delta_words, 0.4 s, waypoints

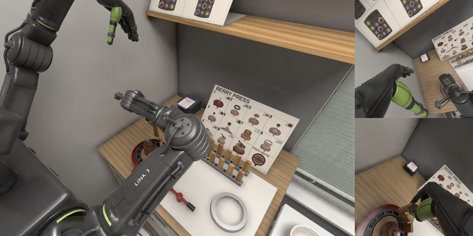R -120 572 574, 0 100 -2, 56 1 83, 0, tips 15 35 124, 16 55 125, 6 45 63, -10 43 55, -22 42 51. L -188 212 617, -10 97 -20, -49 -23 -84, 96, tips 15 12 123, 21 -106 124, 4 -106 125, -13 -107 122, -28 -104 102. Base. Camera 1651, -2 69 72, 100 2 0

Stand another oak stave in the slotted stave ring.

R down 44 near 1t501511496i502489496m500500500r500500500l501499500 L near 1 B500500500
